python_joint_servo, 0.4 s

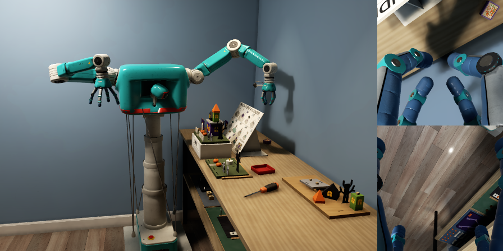R joints 72 75 -47 118 104 -103 -11, 378 -298 365, 0 1 -100, 30 96 1, 126, tips 0 -73 123, 72 0 123, 0 72 123, -72 0 123. L joints 6 128 -44 88 135 -63 -19, 254 690 306, -1 1 -100, -99 -16 1, 26, tips 0 20 123, 20 0 123, 0 -20 123, -19 0 123. Torso joints 556. Base. Camera 2175 -265 658, -95 22 -23, 23 97 0
right.servo_j([1.251, 1.304, -0.822, 2.066, 1.807, -1.801, -0.196])
right.gripper.move(0.126)
right.move_thumb(0.000, -0.073, 0.123)
right.move_index(0.072, 0.000, 0.123)
right.move_middle(0.000, 0.072, 0.123)
right.move_ring(-0.072, 0.000, 0.123)
left.servo_j([0.096, 2.232, -0.763, 1.530, 2.348, -1.106, -0.340])
left.gripper.move(0.026)
left.move_thumb(0.000, 0.020, 0.123)
left.move_index(0.020, 0.000, 0.123)
left.move_middle(0.000, -0.020, 0.123)
left.move_ring(-0.019, 0.000, 0.123)
torso.move(0.556)
base.move(0.000, 0.000, 0.000)

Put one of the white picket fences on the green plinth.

right.servo_j([1.251, 1.304, -0.822, 2.065, 1.806, -1.801, -0.196])
left.servo_j([0.096, 2.231, -0.760, 1.529, 2.347, -1.107, -0.339])
left.gripper.move(0.027)
left.move_index(0.019, 0.000, 0.123)
left.move_middle(0.000, -0.021, 0.123)
left.move_ring(-0.020, 0.000, 0.122)
base.move(-0.024, 0.000, 0.017)
